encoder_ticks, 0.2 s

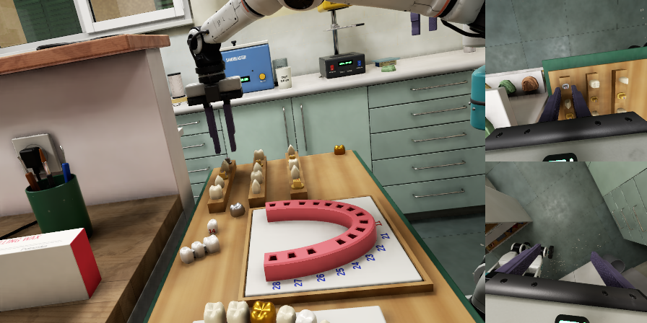R joints 148 62 -127 98 -64 102 -150, 407 -375 261, 0 0 -100, 0 -100 0, 128. L joints -66 142 41 56 126 -75 -42, 578 417 82, 0 0 -100, -73 -69 0, 28. Torso joints 354. Base. Camera -113 957 322, 72 -62 -31, -68 -72 -16
3727,2750,602,3161,1324,3212,346,128,1298,3660,2510,2683,3477,1191,1568,28,354,0,0,2048

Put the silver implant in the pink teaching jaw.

3727,2750,602,3160,1324,3212,346,128,1284,3660,2513,2679,3475,1202,1544,28,354,0,0,2048
